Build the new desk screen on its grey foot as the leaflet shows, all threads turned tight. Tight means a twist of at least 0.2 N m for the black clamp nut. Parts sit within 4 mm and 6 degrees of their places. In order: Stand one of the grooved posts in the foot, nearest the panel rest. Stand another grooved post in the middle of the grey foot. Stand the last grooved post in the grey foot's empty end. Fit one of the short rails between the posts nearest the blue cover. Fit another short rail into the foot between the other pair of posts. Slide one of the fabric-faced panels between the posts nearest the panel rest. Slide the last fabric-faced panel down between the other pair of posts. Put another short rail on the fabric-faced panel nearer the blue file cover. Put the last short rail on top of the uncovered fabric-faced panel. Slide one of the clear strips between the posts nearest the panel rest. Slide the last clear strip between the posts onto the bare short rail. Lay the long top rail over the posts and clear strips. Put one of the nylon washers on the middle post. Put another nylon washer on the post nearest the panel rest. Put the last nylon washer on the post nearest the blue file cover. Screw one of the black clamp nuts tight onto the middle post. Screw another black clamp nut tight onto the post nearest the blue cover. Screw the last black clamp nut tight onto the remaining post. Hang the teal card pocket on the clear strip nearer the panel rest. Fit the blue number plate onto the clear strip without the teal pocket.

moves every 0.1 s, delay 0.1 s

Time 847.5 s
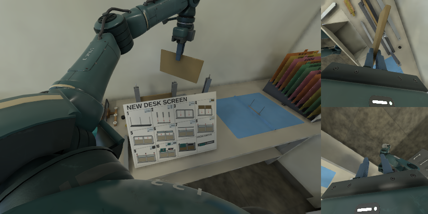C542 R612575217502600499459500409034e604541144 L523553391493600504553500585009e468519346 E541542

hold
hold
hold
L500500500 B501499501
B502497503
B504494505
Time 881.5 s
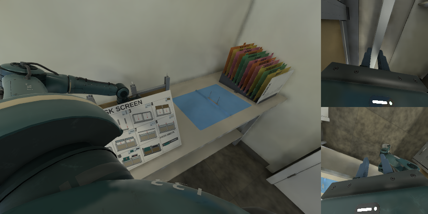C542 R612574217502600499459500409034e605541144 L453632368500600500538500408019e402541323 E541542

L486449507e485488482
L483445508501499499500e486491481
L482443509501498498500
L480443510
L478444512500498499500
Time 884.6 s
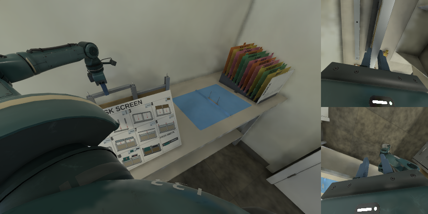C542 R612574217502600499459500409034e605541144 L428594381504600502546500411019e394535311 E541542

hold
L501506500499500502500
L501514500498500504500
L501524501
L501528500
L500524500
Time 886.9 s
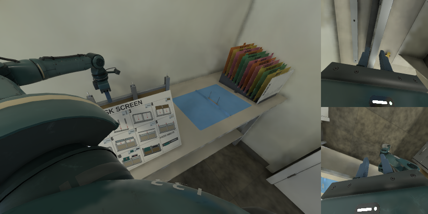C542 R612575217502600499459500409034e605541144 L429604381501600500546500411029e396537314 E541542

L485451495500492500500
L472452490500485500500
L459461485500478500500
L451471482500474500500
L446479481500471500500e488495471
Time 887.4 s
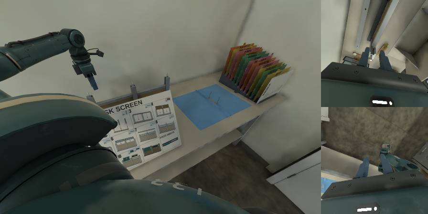C542 R612575217502600499459500409034e605541145 L415581376500600500566500425029e392534306 E541542

L443485480500470500500
L443496480499470500500
L443507480499470500500
L446520481500471500500
L449529482500473500500
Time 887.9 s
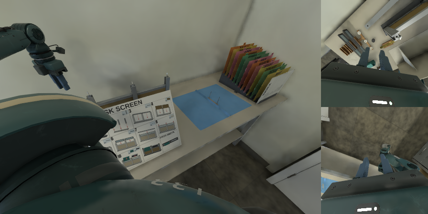C542 R612574217502600499459500409034e605541145 L386578366501600500595499469029e387531292 E541542

L453536483500475501500
L456541484500476501500
L459544485500478500500
L461547486500479500500
L462548487500480501500
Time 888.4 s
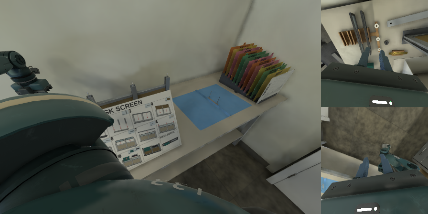C542 R612574217502600499459500409034e605541145 L363599358501600500599499513029e385534286 E541542

L463547487500481501500
L467542488500482500500
L472538490500485500500
L482530494500490501500
L492521498
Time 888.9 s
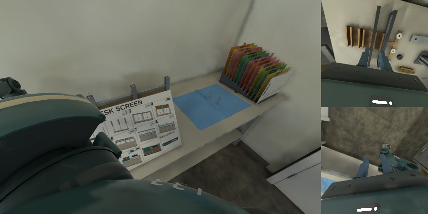C542 R612574217502600499459500409034e605541144 L345622352501600500590499544029e386545292 E541542

L498511499
hold
hold
hold
L500507500
L500514500500499500500
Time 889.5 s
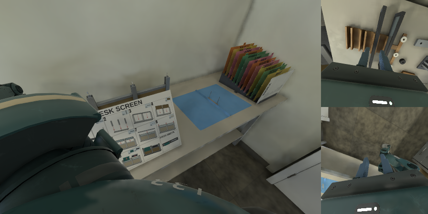C542 R612574217502600499459500409034e605541145 L345625351500600500590500544029e386547293 E541542

L500517500
L500516500
L500514500
L501512501
L500507500
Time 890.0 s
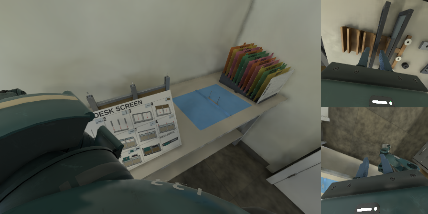C542 R612574217502600499459500409034e605541145 L345633351500600500589500545029e387552295 E541542

hold
hold
L500500500500500500477
hold
hold
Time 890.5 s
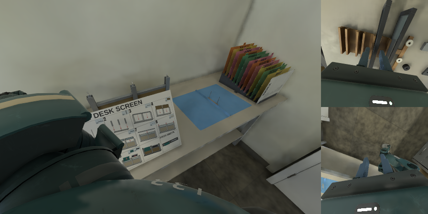C542 R612574217502600499459500409034e605541145 L345634351500600500589500545020e387552295 E541542

hold
hold
hold
L500500500500500500497
L500500500500500500497
L500500500500500500497
L500500500500500500497
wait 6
L500501499
hold
hold
L500492500
L500482500
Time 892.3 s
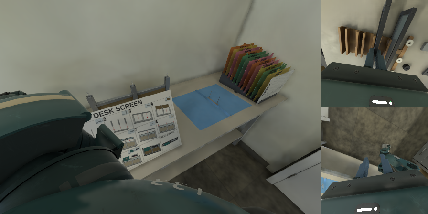C542 R612574217502600499459500409034e605541145 L345634351500600500589500545008e387552295 E541542

L502473501501501500500
L505468502501503500500
L513463504500507500500
L521458508500511500500
L529453511501514500500
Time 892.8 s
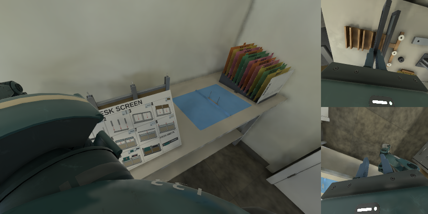C542 R612574217502600499459500409034e605541145 L347621352500600501591500541008e385544290 E541542

L532451512501516500500
L534450513500517500500
L535449514500518500500
L536450514501518500500
L536451513501518499500
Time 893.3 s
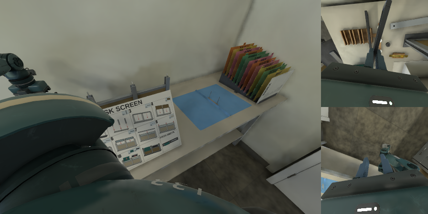C542 R612574217502600499459500409034e605541145 L364595358499600502599500513008e385533285 E541542

L539452514501519499500e502494509
L541455516501520499500e503496513
L544458517501522499500
L547462518501524500500
L552468519501526500500
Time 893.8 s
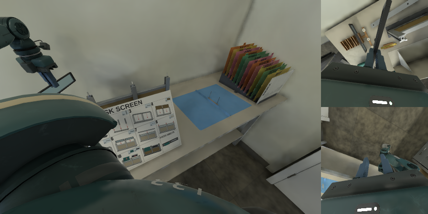C542 R612575217502600499459500409034e605541145 L384571366501600504598500478008e386528289 E541542

L555476520501527499500e510493526
L557487521501528499500e512496531
L559496522501529499500
L559503522501529499500
L557509521501528499500
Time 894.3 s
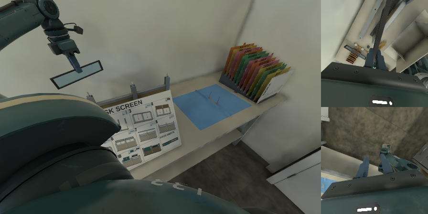C542 R612574217502600499459500409034e605541145 L413560376504600504575500434008e392527304 E541542

L548521518500523499500
L536532513500518499500
L520535507500511499500
L507531503
L501524500
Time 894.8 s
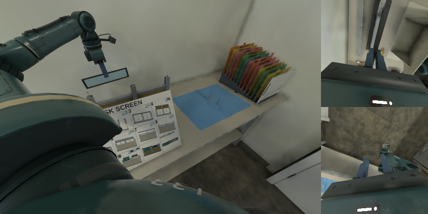C542 R612574217502600499459500409034e605541144 L435572384506600502546499411008e398533317 E541542

L500518500
L499509500
L499503500
hold
hold
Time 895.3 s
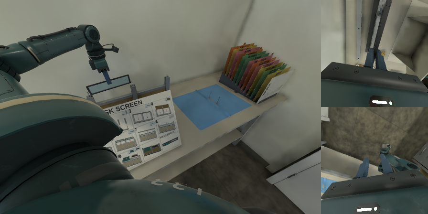C542 R612574217502600499459500409034e605541144 L435580384507600503545499411008e397533316 E541542

L500500500
L501502501501500500500
L501504501
L501505501
L500505501
L500505501
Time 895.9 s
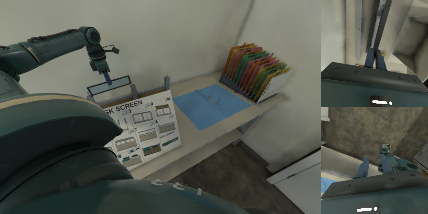C542 R612574217502600499459500409034e605541145 L435582384507600503545500411008e397533316 E541542

L499505500
L498505499
L498504498
L499504499500500501500
L500505500
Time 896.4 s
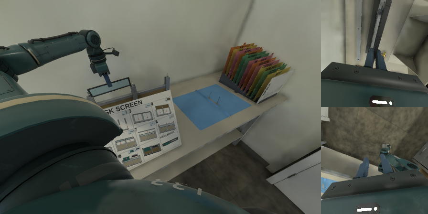C542 R612574217502600499459500409034e605541145 L435584384507600503545500411008e397532315 E541542

L500505500499500502500
L500505500499500502500
hold
hold
hold
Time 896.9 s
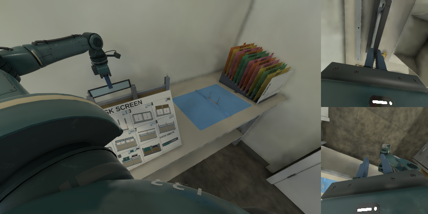C542 R612574217502600499459500409034e605541145 L435586384504600503545500411008e397533316 E541542

hold
hold
L500499501
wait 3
L501505500499500502500
L502511500498500503500
L502517501
L501519501499500502500
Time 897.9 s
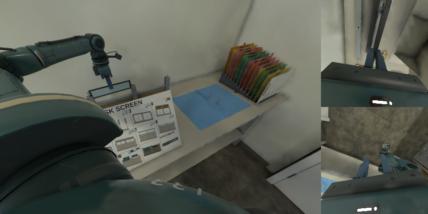C542 R612574217502600499459500409034e605541145 L435588384502600501545500411008e398534317 E541542

L500516500500500501500
L500511500
L500508500
L500507500
L500505500
